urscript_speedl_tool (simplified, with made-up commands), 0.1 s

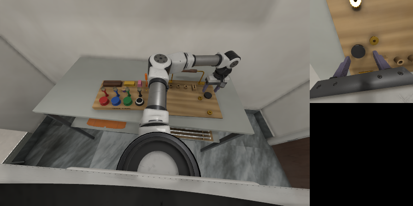R 365 522 455, 0 100 0, -100 0 1, 67. Base. Head 4 56. Camera 594, 0 83 56, 100 0 0

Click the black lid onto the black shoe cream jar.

speedl(in_tool([-0.001, -0.020, 0.052, 0.00, 0.00, 0.00]), a=5)
rq_move(99)
set_base([0.000, 0.000, 0.00])
set_head([0.00, 0.00])
